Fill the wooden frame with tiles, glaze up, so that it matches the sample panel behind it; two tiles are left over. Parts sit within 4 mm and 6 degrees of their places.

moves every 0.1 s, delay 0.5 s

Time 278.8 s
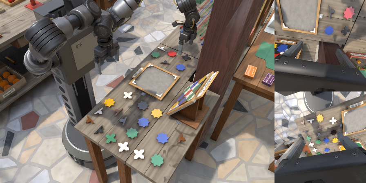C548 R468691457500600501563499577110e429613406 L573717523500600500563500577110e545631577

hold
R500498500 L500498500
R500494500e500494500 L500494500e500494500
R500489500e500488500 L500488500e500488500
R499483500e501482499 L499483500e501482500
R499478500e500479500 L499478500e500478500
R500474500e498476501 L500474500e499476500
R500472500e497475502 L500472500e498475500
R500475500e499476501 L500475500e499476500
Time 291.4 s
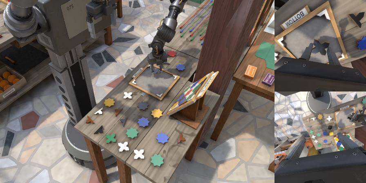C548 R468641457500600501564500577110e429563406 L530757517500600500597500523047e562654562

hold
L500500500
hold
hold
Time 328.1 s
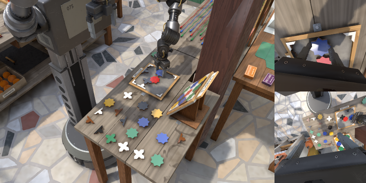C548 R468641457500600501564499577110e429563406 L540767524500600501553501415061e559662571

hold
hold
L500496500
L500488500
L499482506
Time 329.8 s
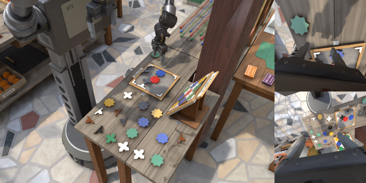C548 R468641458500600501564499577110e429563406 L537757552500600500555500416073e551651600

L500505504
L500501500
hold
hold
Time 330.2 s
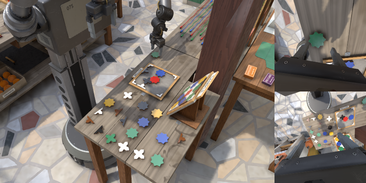C548 R468641457500600501564499577110e429563406 L535760570500600500556500417073e542647615

L500506500500502500500
L500513499500505500500
L500514499
L500511499
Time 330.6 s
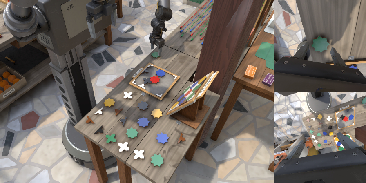C548 R468641457500600501564499577110e429563406 L535763573500600500556500417073e541647616

L500507500
L499504500
hold
L500500500
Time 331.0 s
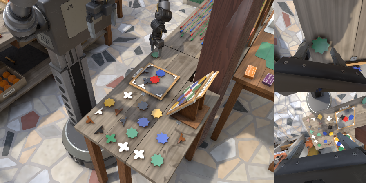C548 R468641457500600501564499577110e429563406 L535766573500600500553500415073e542649615

L501500500500500500475
hold
hold
hold
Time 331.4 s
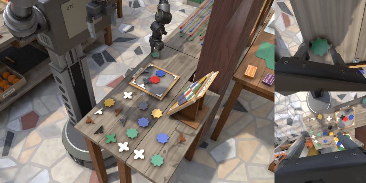C548 R468641457500600501564499577110e429563406 L535769573500600500552500415073e542651613

hold
hold
L499499500
L499493500
L499486498
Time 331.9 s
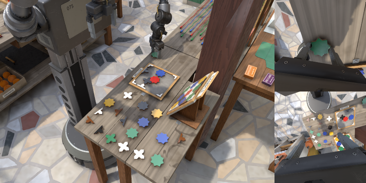C548 R468641457500600501564499577110e429563406 L535769573500600500552500415061e542651613

L498478490
L495474480
L492476464
L489484452e525511462
L487492443500499500500e531518446
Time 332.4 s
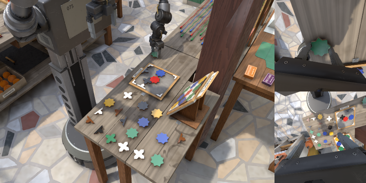C548 R468641457500600501564500577110e429563406 L535767573500600500552500415060e542650614

L488498443e530519439
L488505448
L489509456
L491513469500499500500
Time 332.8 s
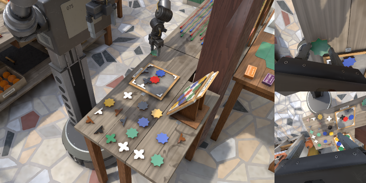C548 R468641458500600501564500577110e429563406 L533758563500600500552500415060e544649612

L495513482
L498509492
hold
L500500500
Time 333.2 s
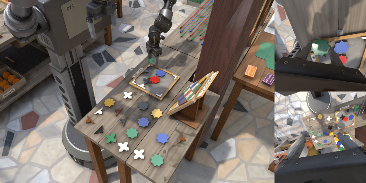C548 R468641457500600501564499577110e429563406 L528758541500600500553500415060e555656589

hold
hold
L500501500
L500503500
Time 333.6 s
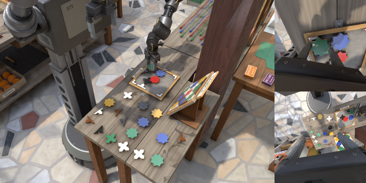C548 R468641457500600501564499577110e429563406 L526762534500600500554500416060e557662578

L500504500
L500504500
L500504500
L500504500
L500503500
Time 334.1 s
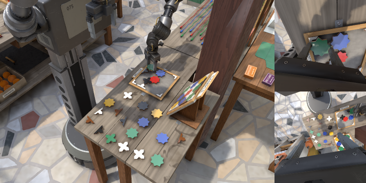C548 R468641457500600501564499577110e429563406 L526762534500600500554500416060e557662578

L499502500
L499501500
hold
L500500500
